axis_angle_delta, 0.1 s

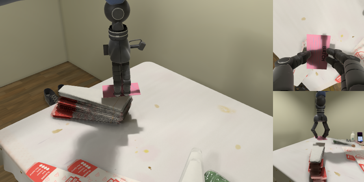R 722 -388 173, 0 -1 -100, -60 -80 1, 47, tips 0 -36 176, 15 34 178, -15 34 178. Camera 142 -1059 731, 58 60 -55, 71 -70 0

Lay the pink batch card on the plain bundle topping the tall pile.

position: -2.0 5.1 -0.2; rotation: 0.02 0.02 -1.00 12.5; gripper: 3.2; thumb: 0.0 0.9 -0.2; index: 0.0 -0.7 -0.2; middle: 0.0 -0.7 -0.2
